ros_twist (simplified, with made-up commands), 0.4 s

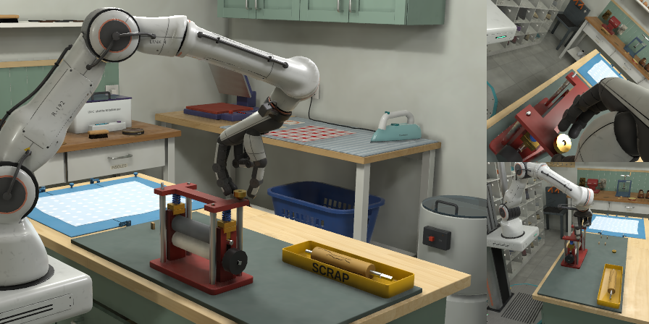R 575 -112 240, 1 0 -100, -23 97 0, 37, tips 21 37 177, 33 95 178, 9 96 178, -14 57 94, -30 55 85. Base. Camera -561 -1324 660, 67 71 -21, 73 -68 1

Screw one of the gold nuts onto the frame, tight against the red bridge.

twist: {linear: {x: 0.000, y: 0.000, z: 0.000}, angular: {x: 0.00, y: 0.00, z: 0.00}}
gripper: {position: 0.009}
thumb: {thumb_x: 0.000, thumb_y: 0.018, thumb_z: 0.000}
index: {index_x: 0.000, index_y: -0.014, index_z: -0.002}
middle: {middle_x: 0.001, middle_y: -0.011, middle_z: -0.001}
ring: {ring_x: 0.000, ring_y: 0.000, ring_z: -0.002}
little: {little_x: -0.001, little_y: 0.001, little_z: -0.003}
cmd_vel: {linear: {x: 0.000, y: 0.000}, angular: {z: 0.000}}
